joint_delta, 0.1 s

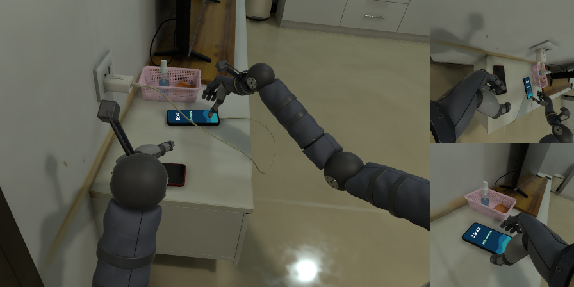R joints 62 15 -17 61 16 -70 46, 797 -247 434, 32 34 -88, 85 -51 11, 72, tips 15 3 125, 22 90 126, 4 90 125, -12 90 122, -28 93 108. L joints 51 22 -19 117 46 -97 126, 578 82 562, 35 -89 -27, -65 -44 62, 32, tips 15 -23 124, 21 -70 125, 4 -71 125, -12 -71 122, -27 -73 110. Torso joints 86. Camera 156 360 983, 55 -56 -62, -66 -74 9

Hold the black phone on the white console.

R493506509495517524484513t500492500i499509500m500508500r500509500l500506497 L500500500500500500500501t500500500i500500500m500500500r500500500l500500500
